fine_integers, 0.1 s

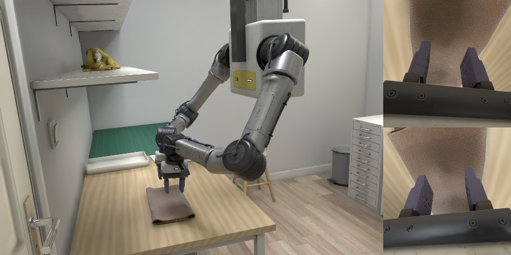R 406 -102 94, 9 0 -100, -100 1 -9, 48. L 407 48 94, 9 0 -100, 100 -1 9, 46. Base. Camera 608 1152 576, -24 -95 -22, -96 26 -6
40613,-10225,9392,-21646,21891,-968,4843,40704,4761,9430,21903,21602,977,4598,0,0,0

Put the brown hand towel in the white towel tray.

38484,-9845,9021,-21529,21777,-1205,4844,38653,3863,9074,21767,21463,1162,4898,0,-2,0
